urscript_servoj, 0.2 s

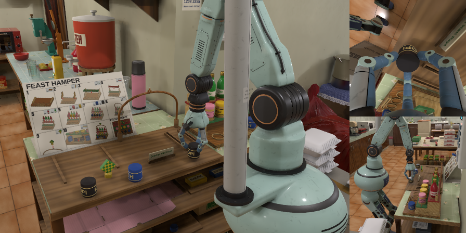R joints -3 22 139 -3 11 7, 301 17 74, 1 0 -100, 100 -3 1, 42, tips 0 -30 146, 26 15 146, -25 14 146. Torso joints 282. Base. Camera -491 666 634, 75 -52 -40, -56 -83 3
servoj([-0.0529, 0.3792, 2.4271, -0.0473, 0.1963, 0.1266])
rq_move(179)
set_thumb([0.000, -0.030, 0.146])
set_index([0.026, 0.015, 0.146])
set_middle([-0.025, 0.014, 0.146])
set_torso([0.282])
set_base([0.000, 0.000, 0.0000])

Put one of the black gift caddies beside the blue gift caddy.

servoj([0.0675, 0.3476, 2.3975, 0.0288, 0.2580, -0.0663])
rq_move(206)
set_thumb([0.000, -0.021, 0.143])
set_index([0.015, 0.008, 0.142])
set_middle([-0.013, 0.008, 0.142])
set_base([0.000, 0.000, -0.0001])
